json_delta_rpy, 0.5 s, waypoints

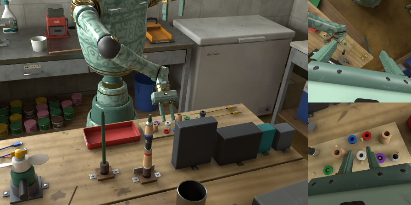R 567 -212 40, 59 -39 -71, -55 -83 0, 33. L 412 -18 431, 0 0 -100, 0 100 0, 110. Base. Camera 1258 -1224 827, -53 69 -50, 77 63 5

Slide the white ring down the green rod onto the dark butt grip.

{"right": {"position": {"x": -0.6, "y": -0.5, "z": -14.9}}, "left": {"position": {"x": -0.2, "y": -0.1, "z": -0.1}}, "base": {"forward": 0.0, "left": 0.1, "turn_left": 0.0}}
